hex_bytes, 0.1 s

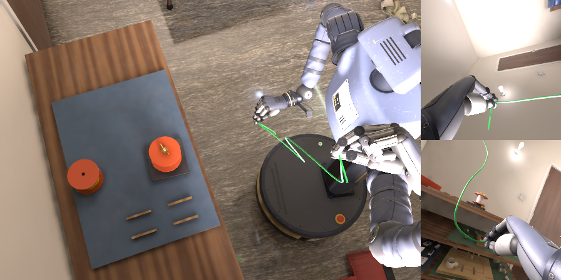R 207 1622 720, -64 65 -41, -69 -72 -7, 0, tips 16 44 125, 24 51 126, 8 47 125, -10 43 56, -22 42 51. L 209 639 232, -97 24 6, 5 39 -92, 0, tips 16 -44 125, 24 -51 126, 7 -48 126, -10 -43 56, -22 -42 51. Base. Camera 2355, 1 93 36, 100 -1 0

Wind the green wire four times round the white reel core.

7377AF7FD7EC7CE8CDFFF800800800800800800800800800800800800800800800800800800800800800FFF800800800800800800800800800800800800800800800800800800
